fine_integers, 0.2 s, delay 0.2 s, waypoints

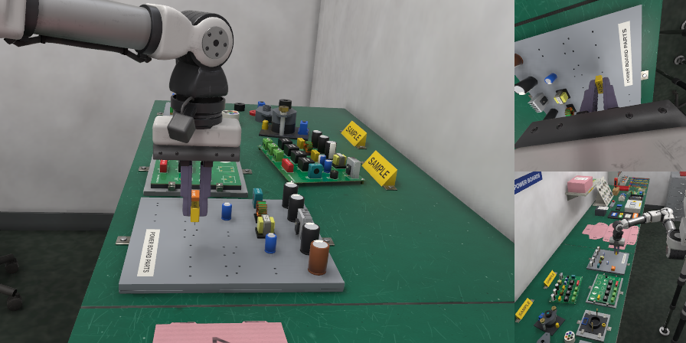R 630 -192 62, 0 0 -100, -100 0 0, 11. Base. Camera 620 -818 342, 14 93 -34, 99 -12 7
62980,-19151,6169,22173,-22243,33,1085,0,0,0

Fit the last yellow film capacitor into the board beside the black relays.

63891,-6903,6188,22095,-22309,-55,0,18,67,2
